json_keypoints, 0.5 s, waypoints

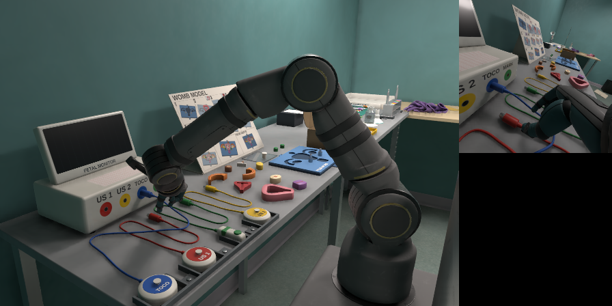R 540 40 53, 50 -3 -87, -7 -100 0, 15, tips 13 20 105, 13 58 105, 6 37 61. Base. Camera -9 642 431, 50 -82 -29, -85 -52 0
{"arm": {"points": [479.9, 44.0, 156.6, 540.8, 57.3, 52.6, 538.5, 22.8, 52.5], "thumb": [12.5, 20.5, 104.7], "index": [12.8, 58.2, 104.9], "middle": [5.5, 37.1, 60.9]}, "base": [0.0, 0.0, 0.000]}

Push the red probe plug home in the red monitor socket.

{"arm": {"points": [479.8, 45.1, 154.9, 540.9, 57.9, 51.0, 538.3, 23.4, 50.9], "thumb": [12.3, 20.6, 104.8], "index": [12.3, 58.7, 104.7], "middle": [5.5, 37.2, 61.3]}}
